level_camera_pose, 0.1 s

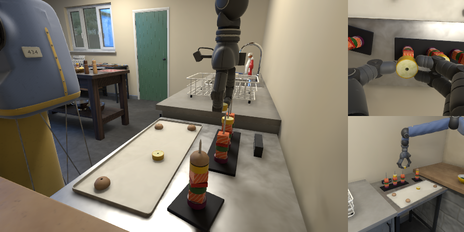R 134 154 498, -1 100 1, 37 0 93, 31, tips 0 -28 158, 15 25 160, -15 26 160. Camera 340, 0 34 94, 100 -1 0
R533538374499600501537500593031t500500500i500500500m500500500

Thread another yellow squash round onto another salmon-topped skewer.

R538539374500600500537500593016t500503499i500497499m500497499
